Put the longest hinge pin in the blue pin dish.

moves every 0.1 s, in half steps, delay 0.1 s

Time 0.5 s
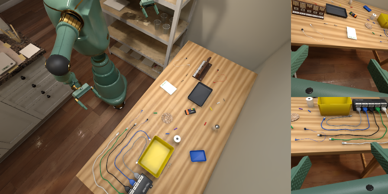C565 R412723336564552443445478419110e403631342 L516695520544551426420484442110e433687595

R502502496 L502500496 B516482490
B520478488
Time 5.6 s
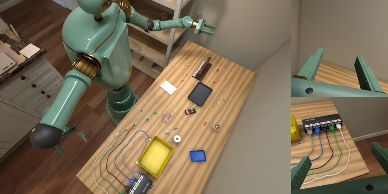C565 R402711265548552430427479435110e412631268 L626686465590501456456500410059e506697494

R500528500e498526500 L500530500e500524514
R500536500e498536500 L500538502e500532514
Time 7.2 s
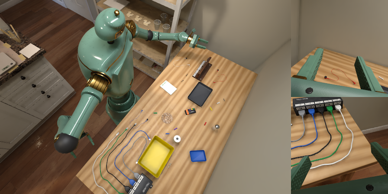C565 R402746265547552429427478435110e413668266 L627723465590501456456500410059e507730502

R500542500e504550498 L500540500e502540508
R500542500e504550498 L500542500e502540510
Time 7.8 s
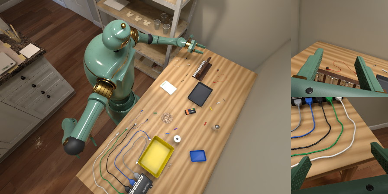C565 R402760265547553429427478435110e415684266 L627737465590501456456500410059e507742505

R498542500e506554498 L500540500e502538510
R500538500e506550498 L498534500e502532514
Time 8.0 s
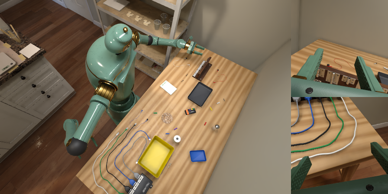C565 R402765265547553429427478435110e416690265 L627741465590501456456500410059e507746506

R498530500498500498500e508546496 L498526500e504522520
R498518500e506532498 L498516500e504512518
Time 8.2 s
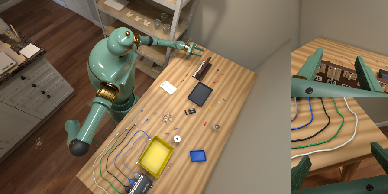C565 R402769265548552429427478435110e416694265 L626745465590501456456500410059e508749508

R500508502 L498504500e502502510
L498496500500500498500e500498502
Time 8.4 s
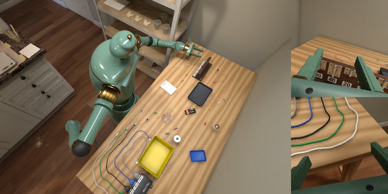C565 R402770265548552429427478435110e417696265 L627746465590501456456500410059e508749510

R498502500
hold
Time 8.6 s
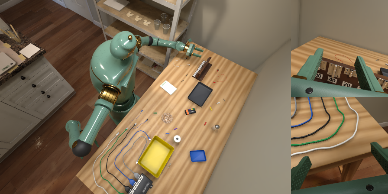C565 R402770265548552429427478435110e417696265 L626745465590500456456500410059e508749510

hold
L524504488500500500485
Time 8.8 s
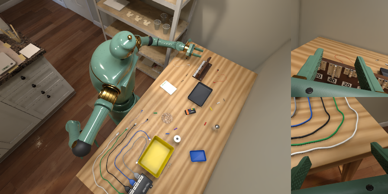C565 R402770265548552429427478435110e416696265 L626746465590500456456500410059e508749510

L548508475500500500469
L564518467
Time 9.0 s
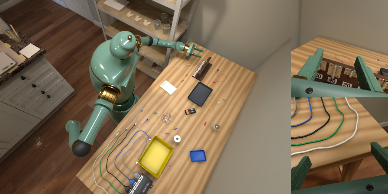C565 R402770265548552429427478435110e416696265 L630746463590500456456500410031e512751505

L564530467500500502492
L550538473
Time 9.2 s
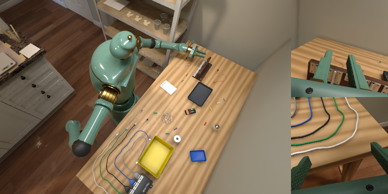C565 R402770265548552429427478435110e417696265 L637748460590500456456500410020e518753497

L532542482
L514540492
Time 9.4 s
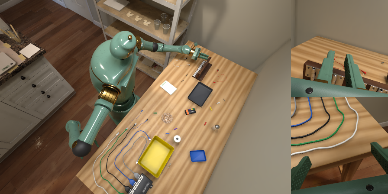C565 R402770265548552429427478435110e417696265 L641752457590500456456500410020e521756491

L504532498
L500522500
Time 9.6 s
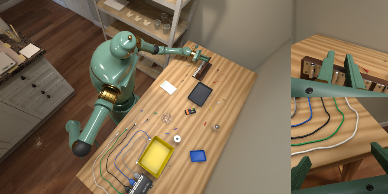C565 R402770265548552429427478435110e417696265 L643756456590500456456500410020e522758488

L500516500
hold
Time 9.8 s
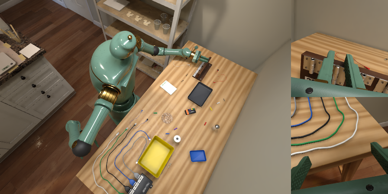C565 R402770265548552429427478435110e417696265 L643758456590500456456500410020e521759486

hold
hold
